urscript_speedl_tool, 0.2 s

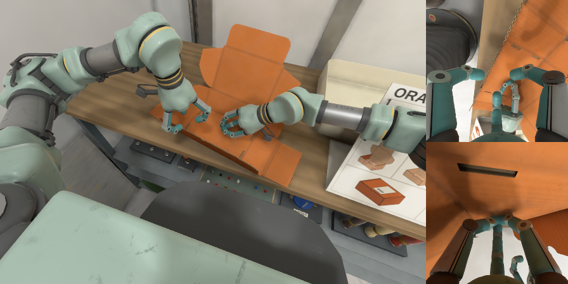R 43 504 408, -66 70 29, -67 -36 -66, 0, tips 0 -3 145, 4 6 146, -6 5 147. L -74 416 358, 13 99 7, -38 -1 92, 48, tips 0 32 133, 27 -15 133, -28 -16 133. Base. Head 19 55. Camera 1362, 0 83 56, 100 0 0

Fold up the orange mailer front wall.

speedl(in_tool([0.000, 0.044, -0.011, 0.16, -0.09, 0.17]), a=5) # right
rq_move(174) # right
set_thumb([0.000, 0.000, 0.000]) # right
set_index([0.000, 0.000, 0.000]) # right
set_middle([0.000, 0.000, 0.000]) # right
speedl(in_tool([0.066, 0.096, -0.060, 0.44, -0.19, 0.45]), a=5) # left
rq_move(170) # left
set_thumb([0.000, 0.000, 0.000]) # left
set_index([0.000, 0.000, 0.000]) # left
set_middle([0.000, 0.000, 0.000]) # left
set_base([0.000, 0.000, 0.00])
set_head([0.00, 0.00])
